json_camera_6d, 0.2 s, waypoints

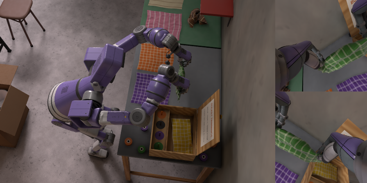R 261 -16 1774, 0 49 87, 99 12 -7, 0, tips 15 32 124, 21 45 124, 4 45 124, -12 47 122. L 285 -167 1859, 1 49 87, -99 -11 7, 0, tips 15 -41 123, 20 -53 125, 4 -53 124, -12 -49 121. Base. Camera 2583, -1 -49 -87
{"right": {"position": [0.261, -0.016, 1.774], "rotation": [0.139, -0.862, 0.487, 0.990, 0.119, -0.072], "gripper": 0.000, "thumb": [0.015, 0.032, 0.124], "index": [0.021, 0.045, 0.124], "middle": [0.004, 0.045, 0.124], "ring": [-0.012, 0.047, 0.122]}, "left": {"position": [0.285, -0.167, 1.859], "rotation": [-0.135, 0.863, -0.486, -0.991, -0.115, 0.072], "gripper": 0.000, "thumb": [0.015, -0.041, 0.123], "index": [0.020, -0.053, 0.125], "middle": [0.004, -0.053, 0.124], "ring": [-0.012, -0.049, 0.121]}, "base": [0.000, 0.000, 0.000]}

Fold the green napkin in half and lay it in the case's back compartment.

{"right": {"position": [0.253, 0.012, 1.748], "rotation": [0.139, -0.862, 0.488, 0.990, 0.120, -0.070], "gripper": 0.000, "thumb": [0.016, 0.039, 0.122], "index": [0.020, 0.042, 0.122], "middle": [0.004, 0.044, 0.124], "ring": [-0.012, 0.047, 0.122]}, "left": {"position": [0.277, -0.140, 1.834], "rotation": [-0.135, 0.864, -0.484, -0.991, -0.115, 0.071], "gripper": 0.000, "thumb": [0.016, -0.050, 0.120], "index": [0.020, -0.046, 0.123], "middle": [0.004, -0.053, 0.123], "ring": [-0.012, -0.049, 0.121]}, "base": [0.000, 0.000, 0.000]}
